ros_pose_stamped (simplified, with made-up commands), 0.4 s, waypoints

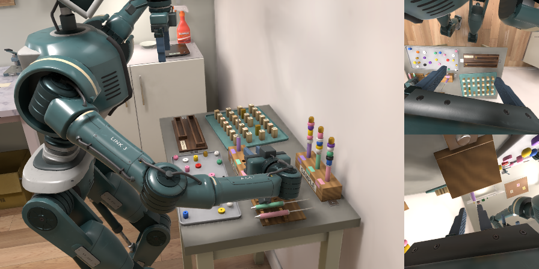R 495 -54 890, -32 94 -13, -95 -31 9, 26. L 245 153 1125, 0 0 -100, 0 100 0, 110. Base. Camera 423 -1051 1478, -6 88 -47, 100 4 -6
right_pose: {position: {x: 0.4946, y: -0.0542, z: 0.8904}, orientation: {x: -0.588, y: 0.466, z: 0.554, w: 0.361}}
right_gripper: {position: 0.0261}
left_pose: {position: {x: 0.2450, y: 0.1527, z: 1.1247}, orientation: {x: -0.001, y: 1.000, z: -0.001, w: 0.000}}
left_gripper: {position: 0.1100}
base: {forward: 0.0000, left: 0.0000, turn_left: 0.000}

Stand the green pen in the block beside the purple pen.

right_pose: {position: {x: 0.5097, y: -0.0812, z: 0.8835}, orientation: {x: -0.536, y: 0.647, z: 0.473, w: 0.265}}
base: {forward: -0.0001, left: -0.0001, turn_left: 0.000}
